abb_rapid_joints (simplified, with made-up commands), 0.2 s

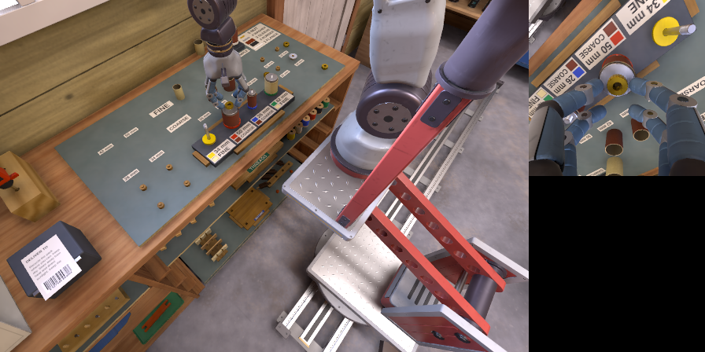R joints -18 17 131 0 33 -34, 659 122 937, 0 0 -100, 62 79 0, 29, tips 18 -22 147, 18 22 147, -18 22 146, -18 -22 146. Torso joints 408. Base. Camera 228 465 1444, 32 -38 -87, -75 -66 1
MoveAbsJ [-18.0,16.6,130.6,-0.1,33.0,-33.8], v10, fine, tool0;
g_MoveTo 28.9;
Set_thumb [18.5,-22.5,146.9];
Set_index [18.4,22.4,146.7];
Set_middle [-18.4,22.0,146.4];
Set_ring [-18.4,-21.8,146.4];
Set_torso [408.3];
Set_base [0.0,0.0,0.0];

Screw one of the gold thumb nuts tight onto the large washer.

MoveAbsJ [-19.0,17.2,129.7,-0.3,33.4,-60.7], v50, fine, tool0;
Set_thumb [18.5,-22.2,146.9];
Set_index [18.4,22.9,146.8];
Set_middle [-18.4,21.7,146.6];
Set_ring [-18.4,-21.6,146.5];
